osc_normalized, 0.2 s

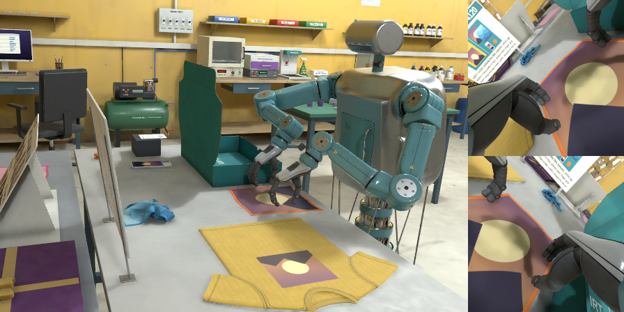R 469 -60 30, 0 0 -100, 100 3 0, 45, tips 15 17 124, 21 77 125, 4 77 125. L 480 133 31, 0 0 -100, -99 13 0, 44, tips 15 -17 124, 21 -77 125, 4 -77 125. Base. Camera 1169 1385 568, -36 -89 -27, -93 36 5

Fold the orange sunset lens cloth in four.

[0.000, 0.000, -0.026, 0.000, 0.000, 0.000, 0.07, 0.000, 0.000, 0.000, 0.000, 0.000, 0.000, 0.000, 0.000, 0.000, 0.000, 0.000, -0.027, 0.000, 0.000, 0.000, 0.06, 0.000, 0.000, 0.000, 0.000, 0.000, 0.000, 0.000, 0.000, 0.000, 0.000, 0.000, 0.000]
